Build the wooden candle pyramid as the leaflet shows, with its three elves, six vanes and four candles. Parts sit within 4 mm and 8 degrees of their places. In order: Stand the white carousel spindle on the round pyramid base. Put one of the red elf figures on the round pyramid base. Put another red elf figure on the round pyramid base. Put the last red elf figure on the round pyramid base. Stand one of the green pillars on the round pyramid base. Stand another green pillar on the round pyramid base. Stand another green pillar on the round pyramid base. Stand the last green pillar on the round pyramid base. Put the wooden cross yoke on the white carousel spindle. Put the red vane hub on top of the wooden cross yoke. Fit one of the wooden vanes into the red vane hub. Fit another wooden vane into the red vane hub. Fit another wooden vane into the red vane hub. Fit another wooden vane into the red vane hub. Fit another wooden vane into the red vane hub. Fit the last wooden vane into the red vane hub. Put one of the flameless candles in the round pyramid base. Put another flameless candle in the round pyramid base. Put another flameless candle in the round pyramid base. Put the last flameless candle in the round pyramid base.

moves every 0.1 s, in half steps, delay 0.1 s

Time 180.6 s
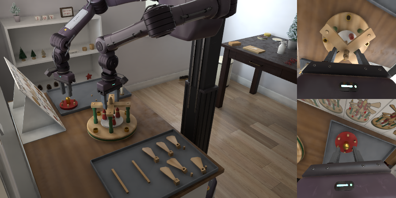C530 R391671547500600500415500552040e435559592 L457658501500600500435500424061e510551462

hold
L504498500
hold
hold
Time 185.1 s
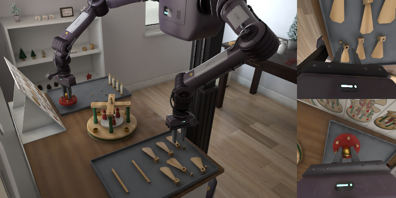C530 R391670547499600500415499553024e434557594 L533678464500600501408500462028e580557431

R536412478502508499500
R557430464501510497500
R573448451499512498500
R580460446500514500500
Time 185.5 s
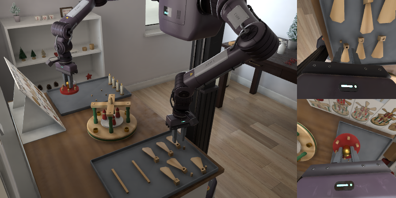C530 R401653541500600500419500558024e433549599 L533677464500600501408500462028e580557431

R581466444500516500500
R581470444502516499500
R581470444502514499500e501494457
R583470443499514498500e501492459
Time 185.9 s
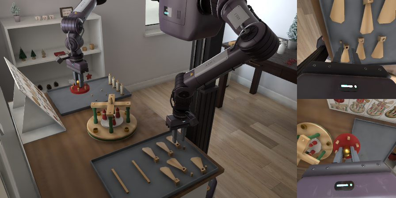C530 R419646528499600500426499567024e433548594 L533678464500600501408500462028e580557431

R584470445499514498500e503494456
R582470445500514500500e505486445
R579468444500516500500e508470437
R580470446500516500500e512454429
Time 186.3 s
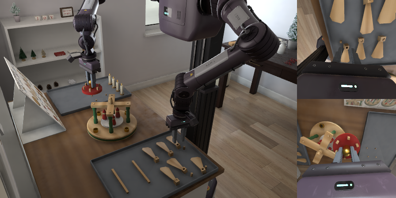C530 R437639515500600500434500575024e434544582 L533677464500600501408500462028e580557431

R577474449500514500500e518452429
R565480458500512500500e521462436
R554488467500510500500e516484453
R538498477499506498500e511502468
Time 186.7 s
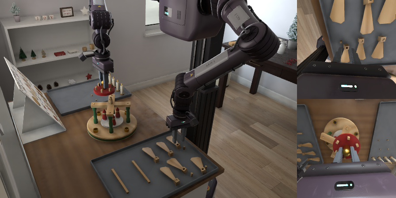C530 R453635504499600501442499582024e438536569 L534678463500600501408500462028e580557431

R523510487499504498500
R509516495
R504518500
R501510504
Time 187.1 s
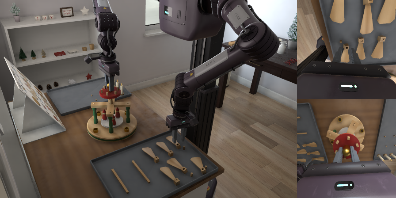C530 R457637501500600501444500583024e439539566 L533678463500600501408500462028e580557431

hold
hold
hold
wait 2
R498500505
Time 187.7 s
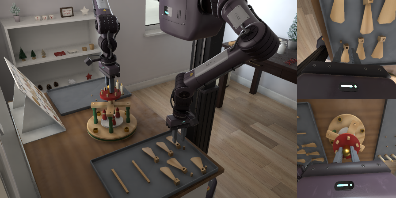C530 R457638501500600500444500583024e439539566 L534678463500600501408500462028e580557431

hold
hold
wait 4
R501500502
R503504501498500501500
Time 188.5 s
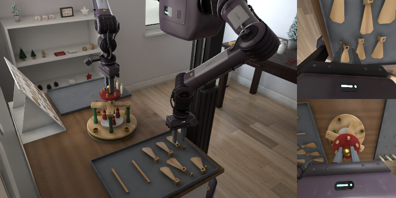C530 R457639501500600500444500583024e439539566 L534678463500600501408500462028e580557431

R505508502
R503510503
R503508503
R501506504
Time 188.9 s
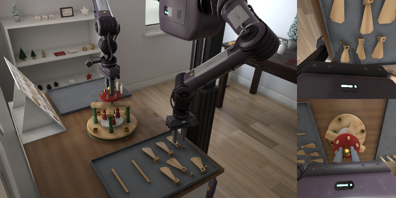C530 R458641501500600500444500583024e439540566 L534678463500600501408500462028e580557431

R501506502
R501508502
R501508504
R501506504
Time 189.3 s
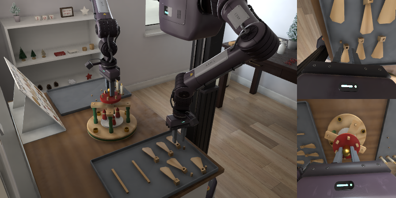C530 R457643501500600500444500583024e440542566 L534678463500600501408500462028e580557431

R501506504
hold
hold
R501502502500500500510
hold
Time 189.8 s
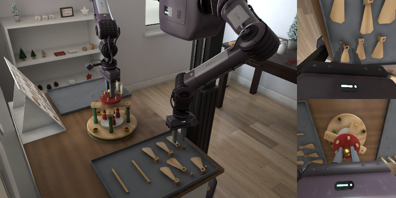C530 R457644501499600500444500583024e440542566 L534678463500600501408500462028e580557431

hold
hold
hold
hold
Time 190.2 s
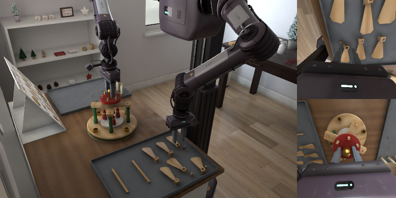C530 R457644501500600500444500583034e440542565 L534678463500600501408500462028e580557431

hold
hold
R501472504 L501520504
R498446505 L502540506497502499500
R479436519 L502538506
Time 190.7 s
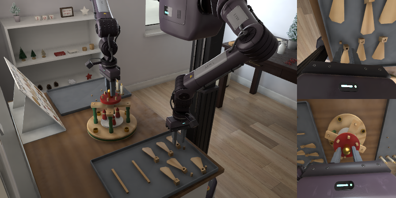C530 R458640501500600500444500583034e440541566 L534681464500600501407500462028e579558431

R460442536 L501528504
R441472554 L501514504
R427504568 L501502504500500500472
R422520570e487498561
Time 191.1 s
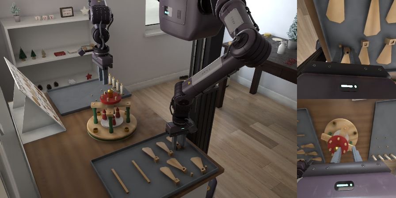C530 R447631510499600500444500583034e436535576 L534686464500600500407500463028e575562432

R419524569
R421524568
R423526568
R422526570
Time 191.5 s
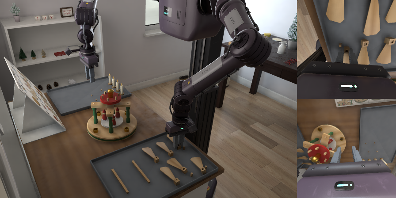C530 R427638526500600500444500583034e433536593 L534686464500600500407500463016e576562432

R422526570
R425526567
R429524561e501506519
R441524552e500504511
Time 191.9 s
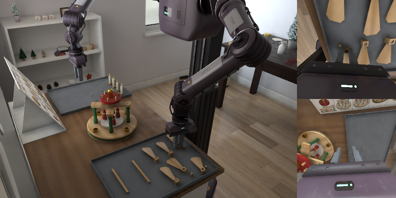C530 R409644541500600500444500583034e433538601 L534686464500600500407500463016e576562432

R454522541
R472520528
R484518515
R494508507
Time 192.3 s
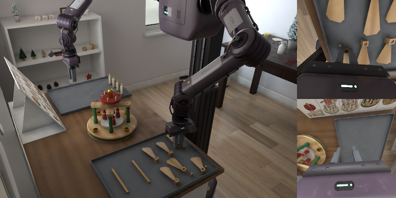C530 R401649547500600500444500583034e433540603 L534686464501600500407501463016e576562432

hold
R503498501
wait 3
R504500500
hold
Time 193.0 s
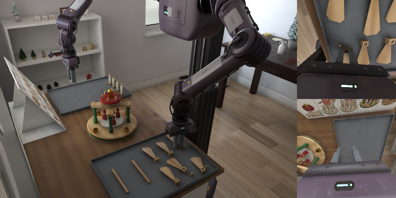C530 R401649547500600500444500583034e433540603 L534686464501600500407500463016e576562432

hold
R502498499
hold
hold
L501480502
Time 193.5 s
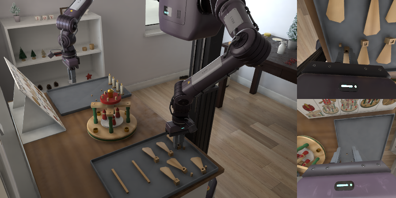C530 R401649547500600500444500583034e433540602 L534686464501600500407500463016e576562432

L499458503
L488450509500502500500
L475452518500506500500
L453450533500512500500
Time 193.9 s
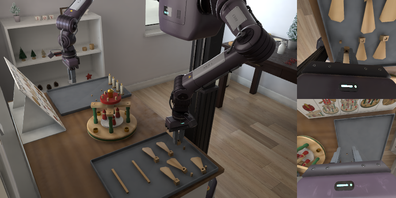C530 R402649547500600500444500583034e433540602 L532678465500600500407500464016e577558431

L435450544500514500500e430494497
L429450548500516500500
L429452548500516500500
L429452548500516500500
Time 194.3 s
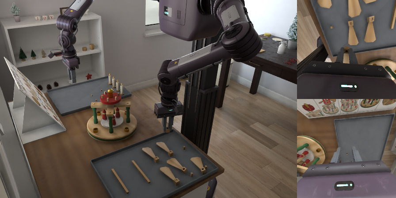C530 R401649547500600500444500583034e433540602 L517667474500600500403500475016e562557431

L429452548500516500500
L429452548500516500500
L430452548500516500500
L428450547500516500500e418478531
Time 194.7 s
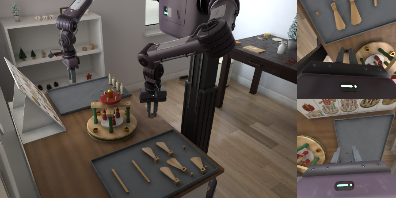C530 R401649547500600500444500583034e433540603 L501656485500600500401500487016e544556436

L429452548500516500500e418476538
L427452549500516500500e418458542
L430450548500516500500e423454546
L430450548501518502500e433456549
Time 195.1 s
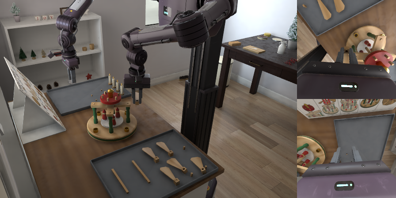C530 R401649547500600500444500583034e433540603 L486647494500600500400500498016e530550442

Re499502492 L430452548501518502500e437454554
R504498500 L432456545501516502500e442450561
L436464541501514502500e450456560
L447478535500512500500e459474554
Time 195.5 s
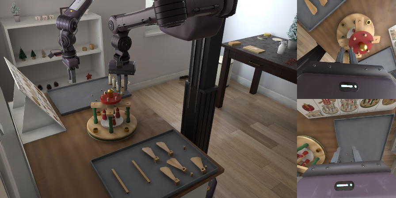C530 R401649547500600500444500583034e433540603 L469636504500600500401500511016e515539454

L457496527501510502500e469494544
L476514516501506502500e481512529
L491522505
L501524502
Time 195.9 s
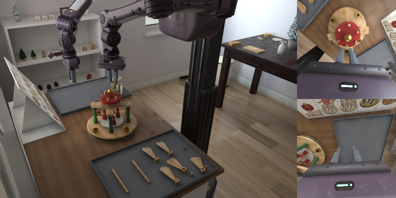C530 R401649547500600500444500583034e433540603 L459636511500600500402500519016e508537464

L504520500
L504510499
hold
hold
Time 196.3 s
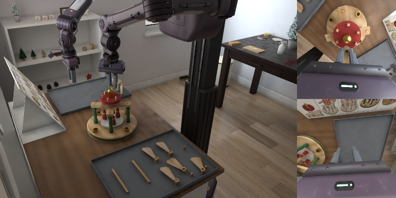C530 R401649547500600500444500583034e433540603 L459640511499600500402499519016e508539464

hold
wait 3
L506498498
hold
hold
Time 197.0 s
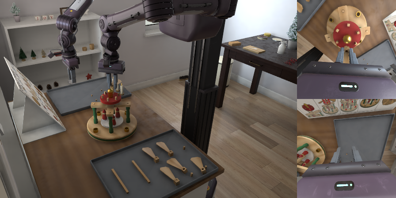C530 R401649547500600500444500583034e433540603 L459640511499600500402499519016e508539464

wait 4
L504500500
L506504504499500498500
L505508507
L503508503
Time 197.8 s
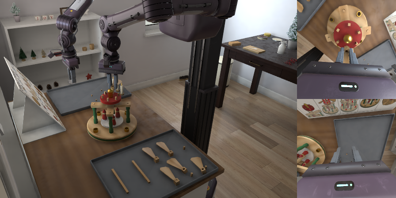C530 R401649547500600500444500583034e433540603 L459640511500600500402500519016e508539464

L502508499
L504508499
L504508499
L504508499
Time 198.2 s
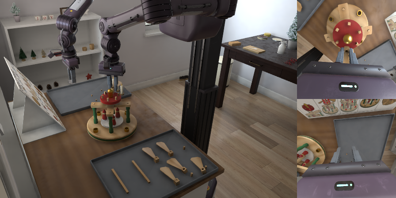C530 R401649547500600500444500583034e433540603 L459643511500600500402500519016e507541465

L504508500
L503508501
L502508499
hold
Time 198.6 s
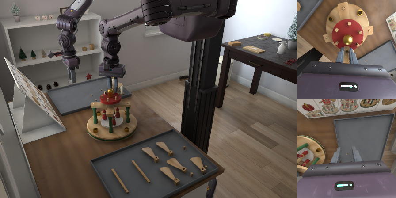C530 R401649547500600500444500583034e433540603 L459645511500600500402500519016e507542465

L504500499
hold
hold
L503498501500498500510
L503498501500498500507
